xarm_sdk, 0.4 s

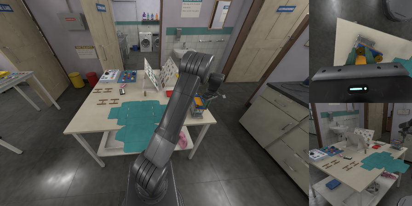R 484 -444 142, 0 0 -100, -38 93 0, 24. Base. Head -4 40. Camera -83 -8 674, 76 -5 -64, -7 -100 0
arm.set_servo_cartesian([483.9, -444.4, 142.2, -180.0, 0.1, -157.7])
arm.set_gripper_position(189)
base.move(0.0, 0.0, 0.0)
head.move(-4.0, 40.1)

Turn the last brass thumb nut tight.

arm.set_servo_cartesian([483.8, -444.2, 143.0, -179.9, 0.3, -158.5])
arm.set_gripper_position(498)
base.move(-0.1, -0.1, 0.0)
head.move(-3.9, 40.1)
